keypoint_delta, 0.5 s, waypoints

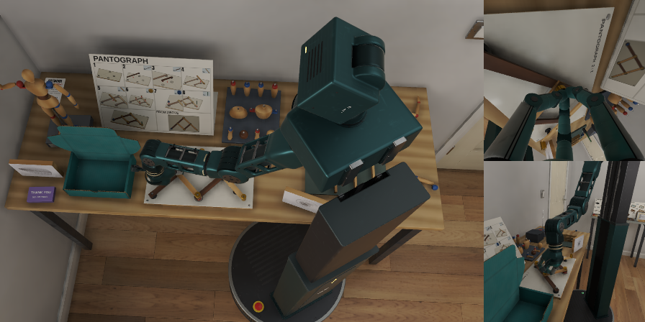R -235 1468 613, 31 87 39, 55 -50 67, 0, tips 0 -3 150, 8 5 154, -8 5 154. Base. Camera 2328, 0 92 40, 100 0 0

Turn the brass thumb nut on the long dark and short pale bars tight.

R487492516521500473529500464t500503499i487493493m513492492 B500500500
